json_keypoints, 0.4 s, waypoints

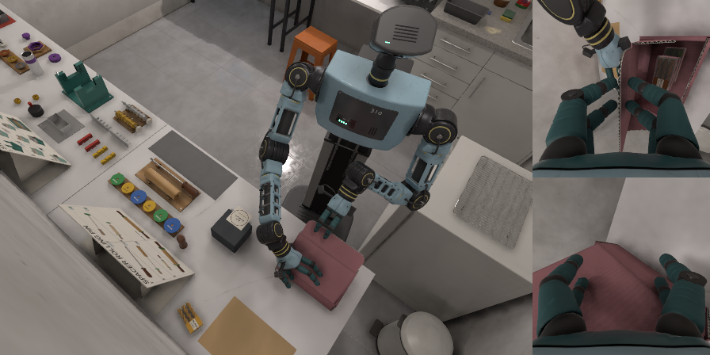R 580 37 116, 20 72 -66, 23 -69 -69, 100, tips 19 -58 131, 19 58 131, -19 58 131, -19 -58 131. L 454 31 261, 71 -16 -68, -67 16 -73, 13, tips 19 16 131, 19 -13 130, -19 -13 130, -19 14 130. Base. Camera 953 -18 1253, -51 -17 -84, -42 91 7
{"right": {"points": [556.1, -49.6, 195.6, 566.6, 78.7, 157.6, 593.8, -4.5, 74.9], "thumb": [18.7, -58.3, 131.5], "index": [18.6, 58.4, 131.2], "middle": [-18.6, 57.9, 131.0], "ring": [-18.6, -58.0, 131.0]}, "left": {"points": [368.1, 49.9, 343.3, 442.5, 33.3, 249.2, 464.6, 28.1, 273.4], "thumb": [18.6, 16.3, 130.8], "index": [18.6, -13.1, 130.0], "middle": [-18.6, -13.4, 130.0], "ring": [-18.6, 13.8, 129.9]}, "base": [0.0, 0.0, 0.000]}

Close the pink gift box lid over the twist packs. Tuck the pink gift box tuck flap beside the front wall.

{"right": {"points": [555.5, -49.2, 195.0, 565.7, 79.3, 157.2, 593.0, -4.0, 74.1], "thumb": [18.6, -58.4, 131.4], "index": [18.6, 58.7, 130.9], "ring": [-18.6, -58.0, 131.2]}, "left": {"points": [369.1, 49.7, 341.7, 444.9, 32.6, 249.1, 464.2, 28.1, 270.3], "thumb": [18.6, 11.8, 131.1], "index": [18.6, -12.7, 130.8], "middle": [-18.6, -12.3, 130.6], "ring": [-18.6, 12.6, 130.7]}, "base": [0.0, -0.1, 0.000]}
